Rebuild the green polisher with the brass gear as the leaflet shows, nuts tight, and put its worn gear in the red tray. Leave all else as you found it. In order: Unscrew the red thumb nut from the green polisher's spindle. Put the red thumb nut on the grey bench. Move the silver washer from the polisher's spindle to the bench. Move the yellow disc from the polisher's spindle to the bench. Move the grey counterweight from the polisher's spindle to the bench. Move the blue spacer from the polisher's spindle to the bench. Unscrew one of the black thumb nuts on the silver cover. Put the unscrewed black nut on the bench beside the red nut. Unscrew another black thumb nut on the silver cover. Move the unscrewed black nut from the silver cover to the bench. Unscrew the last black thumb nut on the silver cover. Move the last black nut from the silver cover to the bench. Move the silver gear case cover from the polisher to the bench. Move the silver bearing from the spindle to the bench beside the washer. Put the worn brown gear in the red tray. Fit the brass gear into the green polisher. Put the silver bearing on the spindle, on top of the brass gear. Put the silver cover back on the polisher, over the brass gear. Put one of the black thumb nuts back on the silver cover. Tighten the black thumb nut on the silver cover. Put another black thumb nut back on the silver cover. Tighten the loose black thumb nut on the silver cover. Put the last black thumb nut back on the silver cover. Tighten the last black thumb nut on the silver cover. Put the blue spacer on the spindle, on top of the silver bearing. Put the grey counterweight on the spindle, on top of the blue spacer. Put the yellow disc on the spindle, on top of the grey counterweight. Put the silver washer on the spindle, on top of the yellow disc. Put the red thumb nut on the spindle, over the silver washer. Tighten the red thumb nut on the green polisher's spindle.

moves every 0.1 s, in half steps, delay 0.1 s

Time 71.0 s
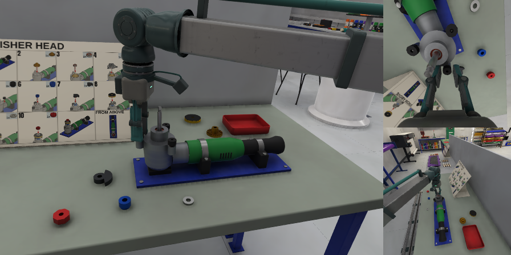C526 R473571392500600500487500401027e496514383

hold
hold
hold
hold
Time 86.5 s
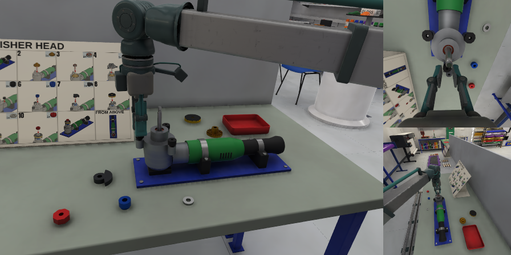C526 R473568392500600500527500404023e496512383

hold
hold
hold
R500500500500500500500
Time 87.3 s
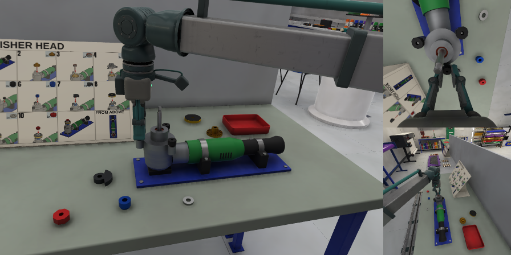C526 R473570392500600500513500401018e496514382

R500500500500348500500
R500500500500344500500
R500500500500342500500
R500500500500340500500
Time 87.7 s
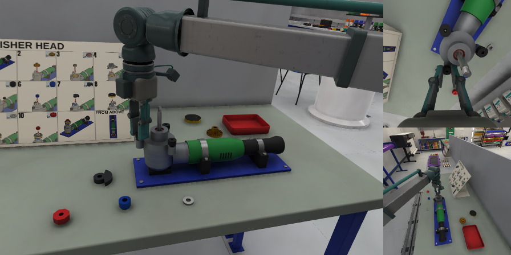C526 R473570392500600500578500438018e496514383

R500500500500340500500
R500500500500340500500
R500500500500340500500
R500500500500340500500
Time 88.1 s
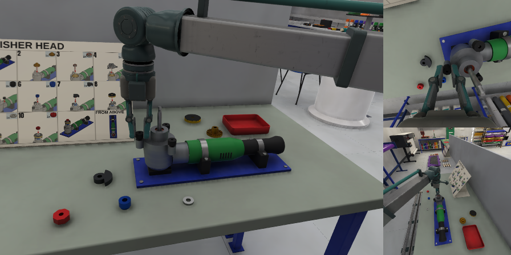C526 R473570392500600500598500520018e496514383

R500500500501340501500
R500500500501340501500
R500500500501340501500
R500500500501340499500
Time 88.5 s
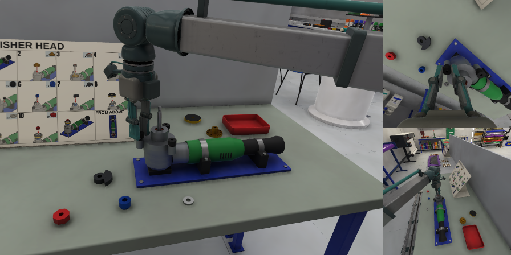C526 R473570392500600500548500588018e496514383

R500500500501340499500
R500500500501340499500
R500500500500348500500
R500500500500384500500
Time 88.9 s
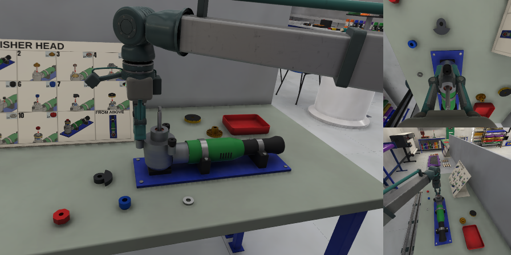C526 R473570392500600500463500593018e496514383

R500500500500428500510
R500500500500466500505
hold
hold
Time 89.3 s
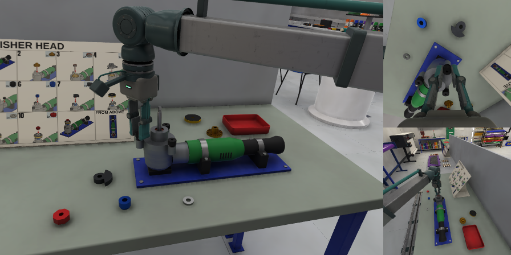C526 R473570392500600500422500562023e496514383

hold
hold
R500492500500546500500
R500484500500594500500
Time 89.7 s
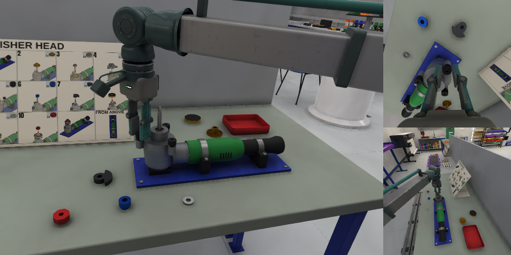C526 R473570392500600500421500562023e496514383

R500478500500634500500
R500476500500648500500
R500478500500652500500
R500482500500654500500
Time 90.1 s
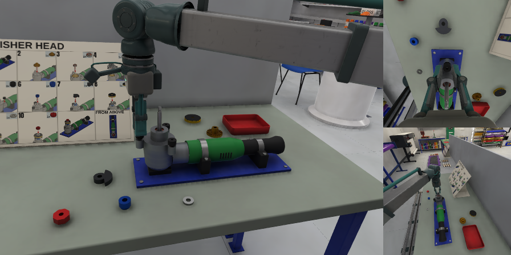C526 R473567392500600500478500598023e496511383

R500488500500656500500
R500494500500656500500
R500498500500656500500
R500498500500656500500
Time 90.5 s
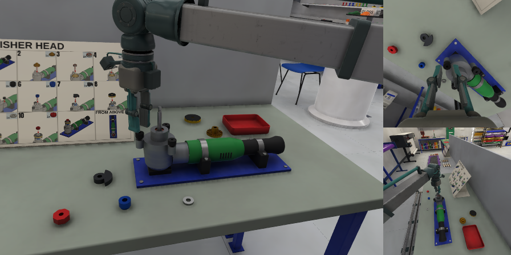C526 R473565392500600500559500581023e496509383

R500498500500656500500
R500500500500658500500
R500500500500658500500
R500500500500658500500
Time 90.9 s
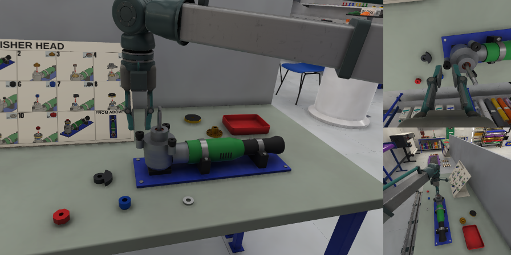C526 R473565392500600500600500508023e496509383

R500500500500656500500
R500502500500656500500
R500516500500658500500
R500530500500654500500
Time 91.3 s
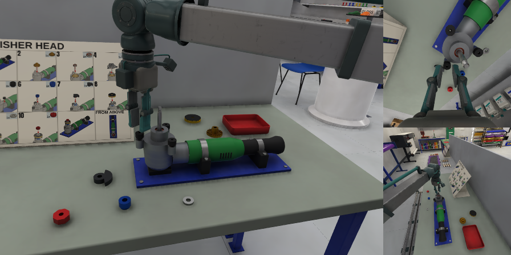C526 R473565392500600500572500430023e496509383

R500534500500622500500
R500528500500584500492
hold
R500506500500520500500
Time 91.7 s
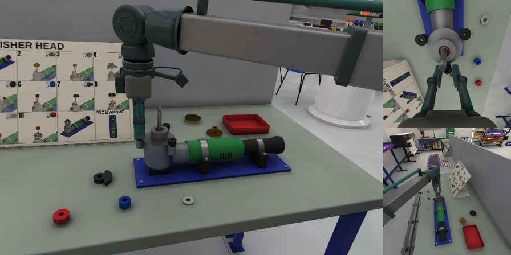C526 R473570392500600500515500401022e496513383

hold
R500502500500494500500
R500502500501452501500
R500502500501404501496
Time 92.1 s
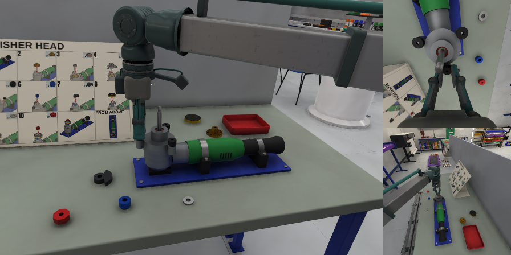C526 R473570392500600500516500401018e496514383

R500502500500366500500
R500502500500350500500
R500502500500344500500
R500502500500342500500
